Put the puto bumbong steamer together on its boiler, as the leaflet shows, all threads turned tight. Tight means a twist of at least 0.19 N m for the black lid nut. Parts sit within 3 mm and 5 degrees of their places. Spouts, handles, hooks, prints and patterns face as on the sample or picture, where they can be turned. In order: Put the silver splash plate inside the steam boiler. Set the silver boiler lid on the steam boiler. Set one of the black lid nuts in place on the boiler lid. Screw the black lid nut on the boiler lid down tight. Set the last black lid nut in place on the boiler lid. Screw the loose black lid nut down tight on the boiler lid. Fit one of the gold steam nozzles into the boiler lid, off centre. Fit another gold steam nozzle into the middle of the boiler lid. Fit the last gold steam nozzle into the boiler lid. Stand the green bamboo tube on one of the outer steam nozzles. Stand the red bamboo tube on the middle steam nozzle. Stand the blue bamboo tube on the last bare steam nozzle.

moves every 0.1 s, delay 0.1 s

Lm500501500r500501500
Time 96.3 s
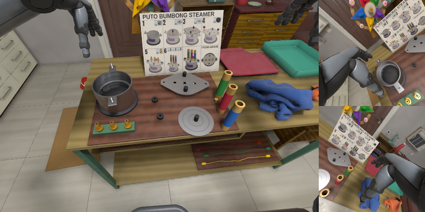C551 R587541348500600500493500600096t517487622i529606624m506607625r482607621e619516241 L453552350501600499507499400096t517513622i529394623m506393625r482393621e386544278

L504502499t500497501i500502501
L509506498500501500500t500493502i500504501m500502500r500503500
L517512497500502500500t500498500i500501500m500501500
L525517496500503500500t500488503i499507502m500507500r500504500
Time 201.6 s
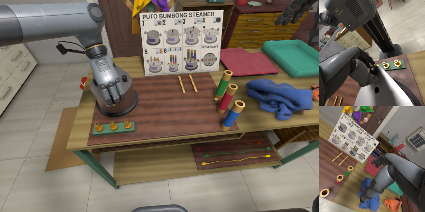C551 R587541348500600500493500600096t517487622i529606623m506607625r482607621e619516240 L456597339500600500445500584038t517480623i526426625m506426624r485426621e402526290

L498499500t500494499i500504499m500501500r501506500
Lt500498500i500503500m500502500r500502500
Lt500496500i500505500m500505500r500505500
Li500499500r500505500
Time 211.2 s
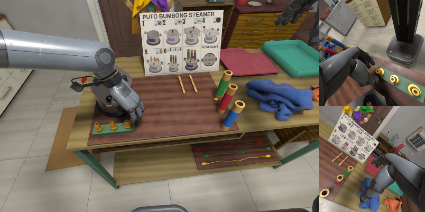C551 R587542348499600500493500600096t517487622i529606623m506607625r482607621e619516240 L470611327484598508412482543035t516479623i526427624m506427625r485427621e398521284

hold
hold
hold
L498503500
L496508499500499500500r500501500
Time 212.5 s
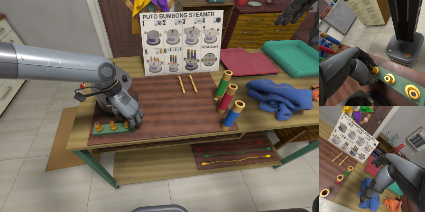C551 R587541348500600500493500600096t517487622i529606623m506607625r482607621e619516240 L468619327484598508411482543031t517477623i526429625m506429624r485429621e398524286

Lt500496500i500505500m500505500r500506500
Lt500496500
Lt500496500i500504500m500505500r501506500
Li500505500m500505500r501506500
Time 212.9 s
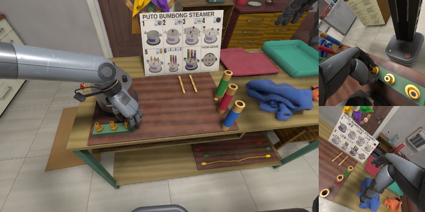C551 R587542348500600500493500600096t517487622i529606623m506607625r482607621e619516240 L468618327484598508411482543021t517472623i525434625m506434624r486435621e398524286

Lt500497500m500505500r501506500
Lt500497500i500505500m500505500r501506500
Lt500496500i500499500m500505500r501506500
Lt500496500m500505500r501506500
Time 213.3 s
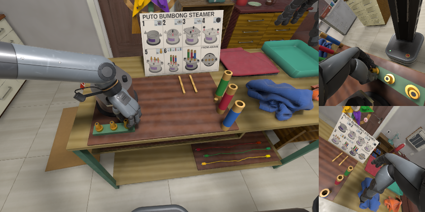C551 R587542348499600500493500600096t517487622i529606623m506607625r482607621e619516241 L468618327484598508411482543013t517469624i525438625m506440625r487443621e398524286

Lt500498499i500503499m500501499r500502500
Lt501494498i499507499m500502498
Li500506499
Lt500493498
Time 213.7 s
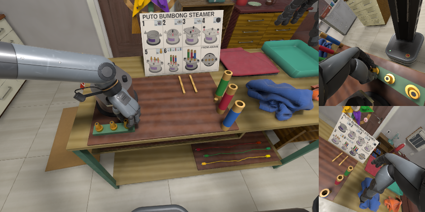C551 R587542348500600500493500600096t517487622i529606623m506607625r482607621e619516240 L468618327484598508411482543012t517468623i525439625m506440624r487445621e398524286

Lt500492498i500506498m500503499
Lt501491498
hold
Li499506498
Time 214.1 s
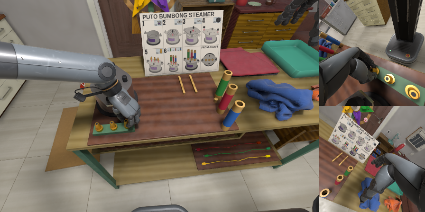C551 R587542348499600500493500600096t517487622i529606623m506607625r482607621e619516240 L468618327484598508411483543011t517467623i525439625m506440625r487445621e398524286

L499499500t501491497i499507498m500504498
L499493500e501494498
L500484500t501490497
L500472499t502489496i499509497m500505498
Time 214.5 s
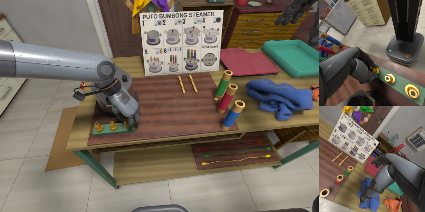C551 R587542348500600500493500600096t517487622i529606623m506607625r482607621e619516240 L468615327484598508411482543011t517467623i525439625m506440624r487445621e398522285

L500462499t502488496
L500454500t502487496i499510497m500506498r500501499e496485487
L499450501e497483486
L497448504500499500500r500501500e498484487
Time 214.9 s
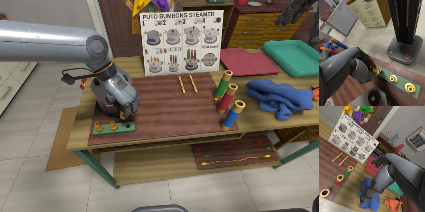C551 R587541348500600500493500600096t517487622i529606623m506607625r482607621e619516240 L468596327484598508411482543009t517466623i525439625m506441624r487446621e396516279

L494450509500497500500e500487490
L488459520499494500500e501492495
L482472530499491500500e503497501
L477491538500489500500e504503507
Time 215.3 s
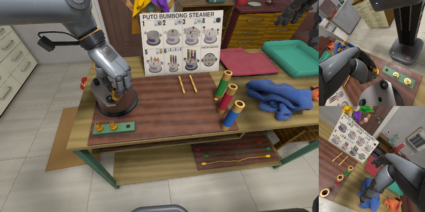C550 R587542348500600500493500600096t517487622i529606623m506607625r482607621e619516241 L463579335484599506408483535009t517466623i525439625m506441624r487446621e396512277

L475507541500488500500e505507511
L478517536500489500500
L482520529500491500500
L490519517
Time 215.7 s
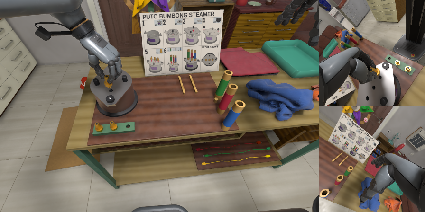C551 R587541348500600500493500600096t517487622i529606623m506607625r482607621e619516240 L454584350483599503404483520009t517466623i525439625m506441624r487446621e398516281

L496516506
L500509500501500501500
L500503499
hold
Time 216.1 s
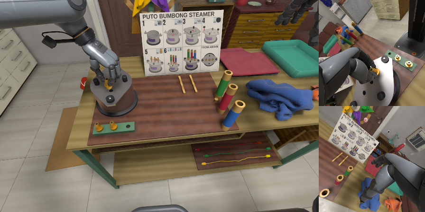C551 R587541348500600500493500600096t517487622i529606623m506607625r482607621e619516240 L452589352483598503403482519009t517466623i525439625m506441624r487446621e398518283

hold
hold
L500501500499500497500
L501502500498500494500
L500502500498500493500
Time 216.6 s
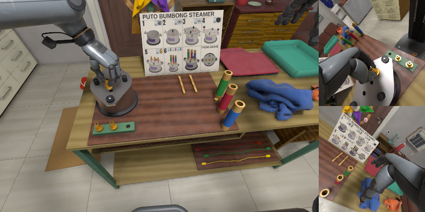C551 R587541348499600500493500600096t517487622i529606623m506607625r482607621e619516241 L453589352487599502403487519009t517466623i525439625m506441624r487446621e397519283

L500503499498500493500
L500505499
L500507500499500499500
L501508500e502500502
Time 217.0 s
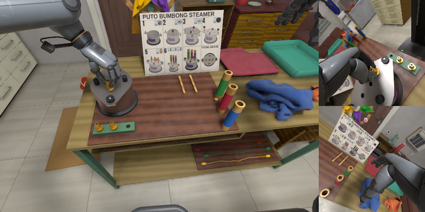C551 R587541348500600500493500600096t517487622i529606623m506607625r482607621e619516241 L453592352493600500402493519009t517466623i525439625m506441624r487446621e396522283

L501508500e502499502
hold
hold
L500500500
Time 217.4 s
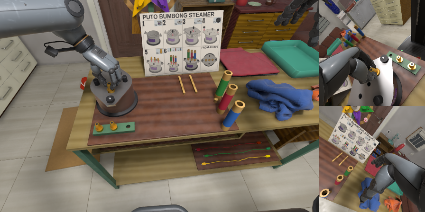C551 R587542348500600500493500600096t517487622i529606623m506607625r482607621e619516240 L453594352493600500402493519009t517466623i525439625m506441624r487446621e397522284

L500500500
Lt502491498i499508498m500503499
Lt501497499i500503499m500501499
Lt500501500i500499500m500499500r500499500
Li500498500m500499500r500498500
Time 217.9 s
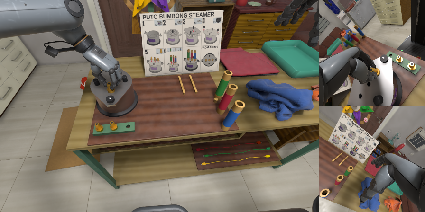C551 R587542348500600500493500600096t517487622i529606623m506607625r482607621e619516240 L453594352493600500402493519012t517468623i525439625m506441624r487446621e397522284

Lt500501500i500498500m500498500r500497500
Lt500502500i500498500m500497500r500497500
Lt500506500i501494500m500493500r499493500
Lt500507500m500493500r499491500
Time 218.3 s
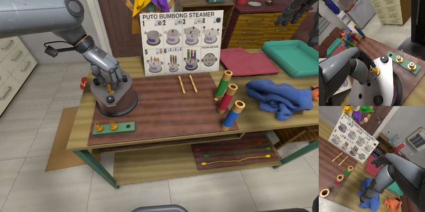C551 R587542348500600500493500600096t517487622i529606623m506607625r482607621e619516240 L453594352493600500402493519018t517471623i525435625m506437624r486441621e397522284

Lt500504500r499490500
hold
hold
hold
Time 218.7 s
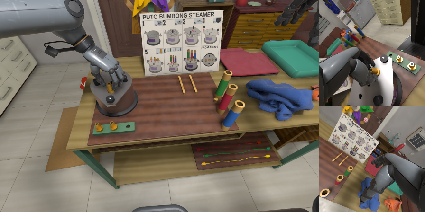C551 R587542348500600500493500600096t517487622i529606623m506607625r482607621e619516240 L453594352493600500402493519027t517475623i525431625m506432624r486432621e397522284

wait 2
L500493500
L500486498t500501500m500499500r500499500
L500482489502505499500
L500484478504510497500t500502500i500498499m500498500r500498500
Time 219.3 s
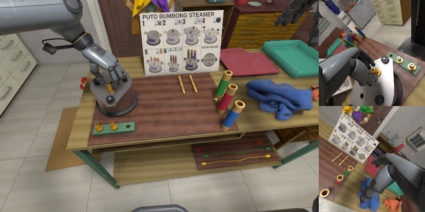C551 R587542348500600500493500600096t517487622i529606623m506607625r482607621e619516240 L453590351493600500402493520027t517475623i525431625m506431624r485431621e396521281

L500489471505513496500
L500496467505515496500t500503501i500497500m500497500r500497500e485498478
L500503465505516495500m500498500r500498500e486499478
L500509466505516495500t500502500i500498500m500498500r500498500
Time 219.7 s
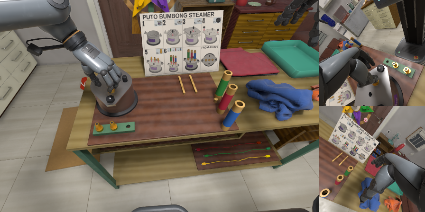C551 R587541348499600500493500600096t517487622i529606623m506607625r482607621e619516241 L454586339500600509408496539033t516478623i526429625m506429624r485428621e389520272

L500522470504515495500
L500535475503512496500
L500542484501508497500
L500541492500504498500e500510507
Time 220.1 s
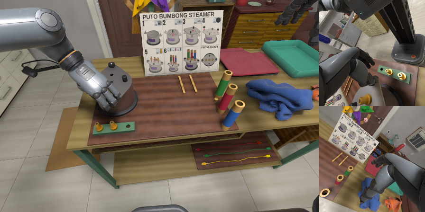C551 R587541348499600500493500600096t517487622i529606623m506607625r482607621e619516241 L454598327509599514418499557035t516479623i526427624m506427625r485427621e385524268

L500532498
L500521500
L500510500
L500503499
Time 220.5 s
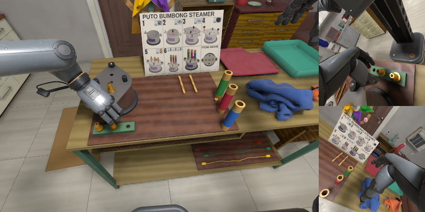C551 R587541348499600500493500600096t517487622i529606623m506607625r482607621e619516240 L454610325510599514419500559035t516479623i526427624m506427625r485427621e385527270

hold
hold
hold
L500504500
L501509500r500501500
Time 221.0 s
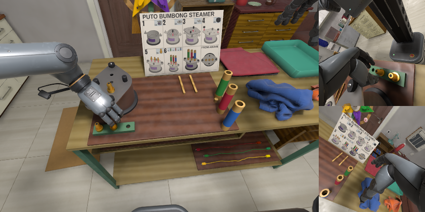C551 R587541348500600500493500600096t517487622i529606623m506607625r482607621e619516240 L454610325510598514419500558035t516479623i526427624m506427625r485427621e385527271

L501514500t501496500i500502500m500501500
L500516500t500499500m500502500
L500514500t501496500m500501500r500501500
L500511500t500501500i500499500
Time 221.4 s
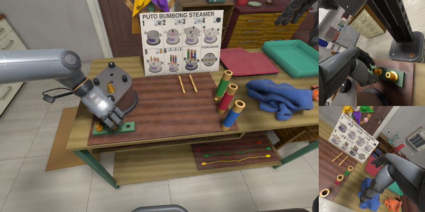C551 R587541348500600500493500600096t517487622i529606623m506607625r482607621e619516240 L454616325510598514419500558032t517477623i526429624m506429624r485428621e386529273

L500506500i500500501
L500502500i500500501
Li500501500
Lt500496500i499506499m500505500r500505500
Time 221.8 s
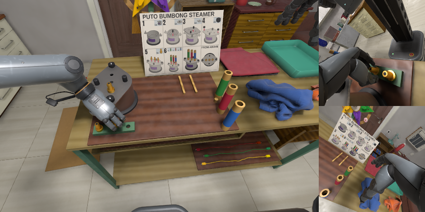C551 R587541348500600500493500600096t517487622i529606623m506607625r482607621e619516240 L454619325510598514419500558032t517478623i526429625m506429624r485429621e386530273

Li499507499
Lm500505500r500505500
Lt500497500i500504500m500505500r500505500
Lt500497500i500504500m500505500r500505500
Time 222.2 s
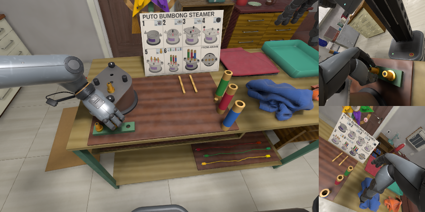C551 R587541348500600500493500600096t517487622i529606623m506607625r482607621e619516240 L454619325510598514419500558022t517474623i525436624m506435625r486435621e386530273

Lt500497500i500504500m500505500r500505500
Lt500497500i500505500m500505500r500506500
Lt500496500i500499500m500505500r500506500
Lt500496500m500505500r501506500
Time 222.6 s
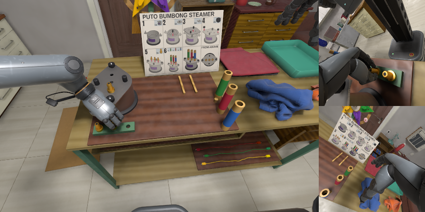C551 R587541348499600500493500600096t517487622i529606623m506607625r482607621e619516241 L454619325510598514419500558013t517470623i525439625m506441625r486442621e386530273

Lt500499500m500500499r501506500
Lt500497499i500504499m500502499r500502500
Lt501492497i499508498m500503498
Lt501488496i499509498m500505498
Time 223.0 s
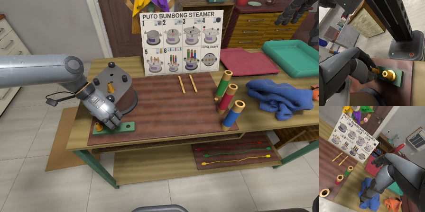C551 R587541348500600500493500600096t517487622i529606623m506607625r482607621e619516240 L454619325510598514419500558011t517468623i525439624m506442625r487446621e386530273

Lt501491498i499506499m500503499
Lm500504499
hold
Li499507498
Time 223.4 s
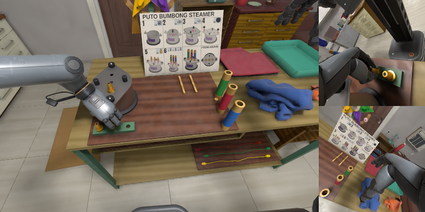C551 R587541348499600500493500600096t517487622i529606623m506607625r482607621e619516241 L454619325510598514419500558010t517467623i525440625m506442625r487446621e386530273

hold
hold
L500493500e501494499
L500484500
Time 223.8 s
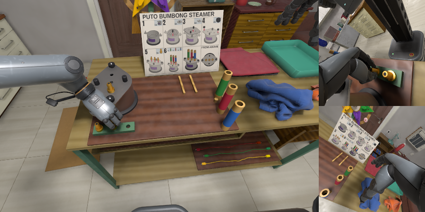C551 R587541348500600500493500600096t517487622i529606623m506607625r482607621e619516240 L454618325510599514419500558010t517468623i525440625m506442625r487446621e386529273

L500472500t501491497
L500461499
L499453500t501489497i499507497m500504498
L499450501t501488496i499508497e500484488
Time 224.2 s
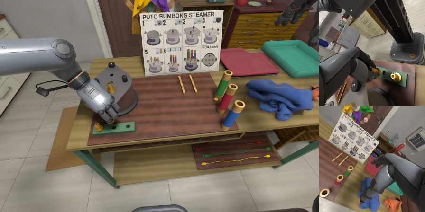C551 R587542348500600500493500600096t517487622i529606623m506607625r482607621e619516240 L454602325510598514419500558010t517468623i525440625m506442625r487446621e384525268

L499449506500499500500t501487496
L499450513500498500500
L498458523500496500500
L497466534500493500500
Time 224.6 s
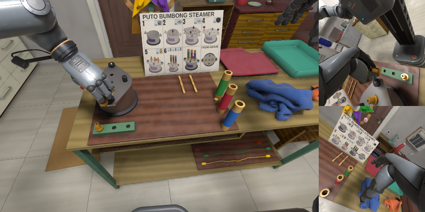C551 R587541348499600500493500600096t517487622i529606623m506607625r482607621e619516241 L453581331510598515417500556009t516467623i525440625m506442625r487446621e386520267

L496481543499491500500e515495522
L495494549499491500500e519498528
L494503551500491500500e520503530
L494509549501490500500
